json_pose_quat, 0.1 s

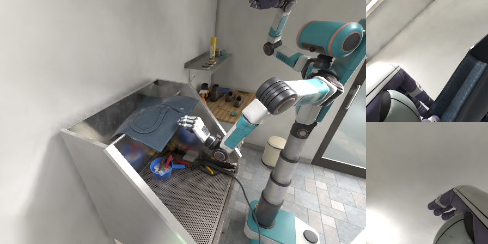R 370 -60 1869, 6 99 14, 100 -5 -7, 93, tips 15 -10 122, 21 103 119, 4 105 123, -13 105 119, -28 101 98. L 562 481 1360, 99 0 -10, -10 0 -99, 12, tips 16 -36 121, 20 -64 123, 2 -61 125, -15 -64 123, -31 -65 108. Camera 249 1097 1802, 38 -75 -54, -90 -44 -1
{"right": {"position": [0.370, -0.060, 1.869], "rotation": [0.535, -0.493, -0.432, -0.532], "gripper": 0.093, "thumb": [0.015, -0.010, 0.122], "index": [0.021, 0.103, 0.119], "middle": [0.004, 0.105, 0.123], "ring": [-0.013, 0.105, 0.119], "little": [-0.028, 0.101, 0.098]}, "left": {"position": [0.562, 0.481, 1.360], "rotation": [0.474, -0.523, 0.526, -0.474], "gripper": 0.012, "thumb": [0.016, -0.036, 0.121], "index": [0.020, -0.064, 0.123], "middle": [0.002, -0.061, 0.125], "ring": [-0.015, -0.064, 0.123], "little": [-0.031, -0.065, 0.108]}}

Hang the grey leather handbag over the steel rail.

{"right": {"rotation": [0.535, -0.493, -0.433, -0.532]}, "left": {"position": [0.561, 0.481, 1.361], "rotation": [0.475, -0.524, 0.525, -0.474], "gripper": 0.071, "thumb": [0.015, -0.002, 0.122], "index": [0.022, -0.090, 0.123], "middle": [0.003, -0.091, 0.124], "ring": [-0.014, -0.090, 0.120], "little": [-0.028, -0.090, 0.104]}}
